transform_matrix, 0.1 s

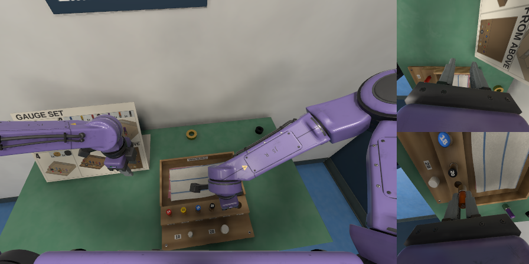R 286 -98 101, 3 -17 -99, 99 15 1, 17. L 380 240 147, 0 0 -100, 100 -4 0, 36. Base. Head 0 54. Camera 123 0 710, 59 0 -81, 0 -100 0
right matrix: -0.150 0.988 0.034 0.286 0.974 0.153 -0.169 -0.098 -0.172 0.008 -0.985 0.101; gripper: 0.017
left matrix: 0.040 0.999 -0.001 0.380 0.999 -0.040 -0.002 0.240 -0.002 -0.001 -1.000 0.147; gripper: 0.036
base: 0.000 0.000 0.000
head: 0.002 0.941

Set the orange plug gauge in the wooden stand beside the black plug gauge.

right matrix: -0.135 0.990 0.027 0.276 0.976 0.138 -0.169 -0.099 -0.171 0.003 -0.985 0.095; gripper: 0.000
left matrix: 0.041 0.999 0.000 0.380 0.999 -0.041 -0.001 0.240 -0.001 0.000 -1.000 0.147
